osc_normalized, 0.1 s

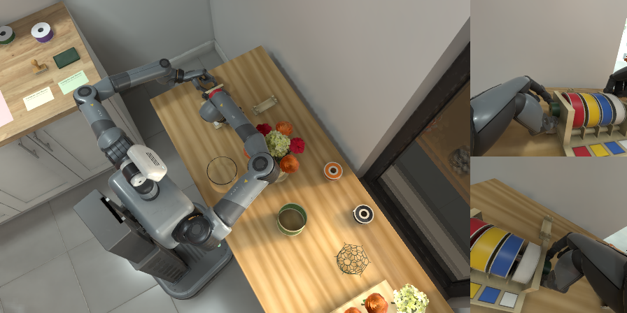R 515 117 54, -2 12 -99, 90 -43 -7, 16, tips 16 24 124, 25 66 125, 6 45 64, -14 43 56. L 559 305 49, 18 -77 -61, -92 8 -37, 13, tips 18 -28 123, 25 -68 125, 6 -45 63, -14 -42 57. Base. Camera 42 -502 1558, 22 30 -93, 73 -68 -4

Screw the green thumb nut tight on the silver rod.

[-0.003, -0.004, 0.001, -0.022, -0.072, 0.001, 0.66, -0.001, -0.007, 0.001, 0.001, 0.006, 0.001, 0.000, 0.000, 0.000, 0.000, 0.000, 0.000, 0.005, -0.005, 0.008, 0.025, 0.125, -0.009, 0.71, -0.001, 0.010, 0.001, 0.000, -0.009, 0.000, 0.000, 0.000, 0.000, 0.000, 0.000, 0.000, 0.000, 0.000, 0.000]
